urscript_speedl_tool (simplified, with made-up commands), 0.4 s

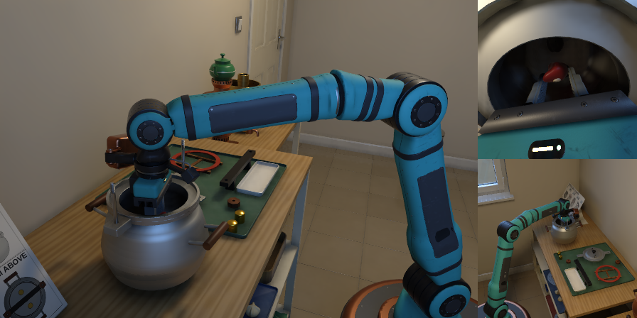R -158 481 706, 0 100 0, -10 0 -99, 42. Camera 601, 2 42 91, 100 -4 0

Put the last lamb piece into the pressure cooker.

speedl(in_tool([0.000, 0.000, 0.017, 0.00, 0.01, 0.00]), a=5)
rq_move(126)
